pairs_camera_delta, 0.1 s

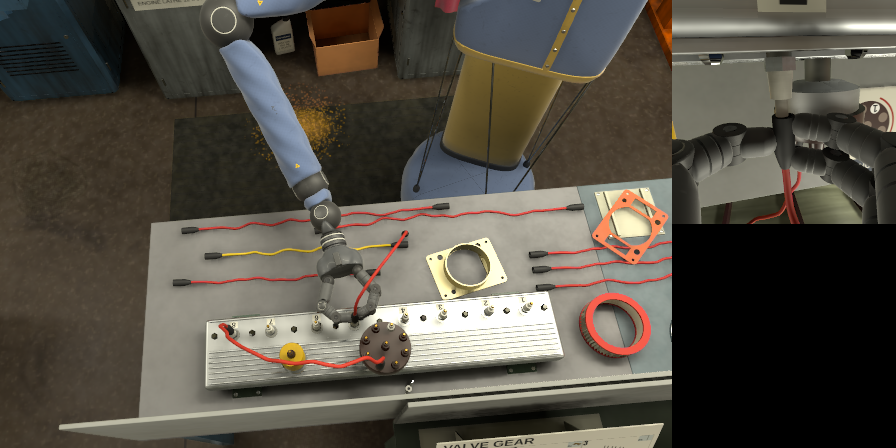R 45 218 1235, 27 90 -35, 96 -29 -2, 9, tips 0 -17 158, 15 15 159, -15 16 159. Base. Camera 1350, -3 -41 -91

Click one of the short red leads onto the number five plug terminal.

position x=+0 y=+3 z=+9 grip=-9 thumb thumb_x=+0 thumb_y=+20 thumb_z=-12 index index_x=+0 index_y=-19 index_z=-12 middle middle_x=+0 middle_y=-19 middle_z=-11 | base forward=+0 left=+0 turn_left=+0.0
